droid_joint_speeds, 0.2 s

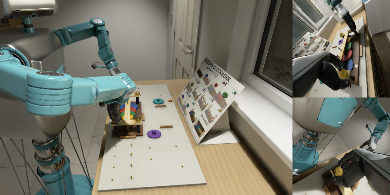R joints 102 47 -111 108 124 -53 -69, 387 -134 95, 0 0 -100, -38 92 0, 37, tips 15 21 124, 23 73 125, 6 73 125. L joints 111 54 -124 134 51 -40 50, 388 137 94, 0 1 -100, -67 74 1, 37, tips 15 -21 124, 24 -73 126, 7 -73 125. Torso joints 323. Base. Camera 480 -863 564, 5 89 -45, 100 -6 -1

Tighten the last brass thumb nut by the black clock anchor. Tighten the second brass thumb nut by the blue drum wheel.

[-0.13, -0.56, 0.19, -0.66, 0.32, -1.15, -1.54, 0.62, 0.000, 0.000, 0.000, 0.000, 0.000, 0.000, 0.000, 0.000, 0.000, -0.51, -0.30, 0.55, 0.38, -0.82, -1.66, 2.23, 0.61, 0.000, 0.000, 0.000, 0.000, 0.000, 0.000, 0.000, 0.000, 0.000, -0.004, 0.000, 0.000, 0.00]
